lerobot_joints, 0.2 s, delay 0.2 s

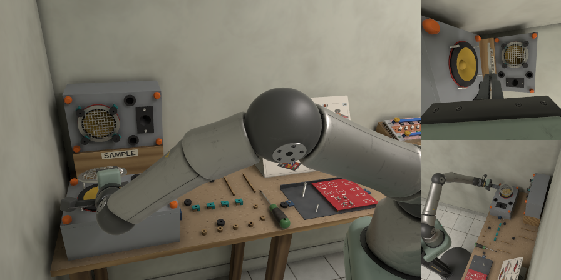R joints -39 59 -30 86 -78 46 50, 737 44 210, 64 -71 -28, 16 -23 96, 3. Torso joints 567. Base. Camera 295 597 670, 26 -85 -45, -95 -31 4
{"j1.pos": -39.5, "j2.pos": 59.0, "j3.pos": -29.7, "j4.pos": 86.0, "j5.pos": -77.7, "j6.pos": 46.4, "j7.pos": 50.2, "grip.pos": 3, "t1.pos": 566.7, "forward.pos": 0.0, "left.pos": 0.0, "turn_left.pos": 0.0}

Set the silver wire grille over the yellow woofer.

{"j1.pos": -40.5, "j2.pos": 64.5, "j3.pos": -30.3, "j4.pos": 84.6, "j5.pos": -82.6, "j6.pos": 47.6, "j7.pos": 55.3, "grip.pos": 0, "t1.pos": 566.6, "forward.pos": 0.2, "left.pos": 0.1, "turn_left.pos": 0.0}
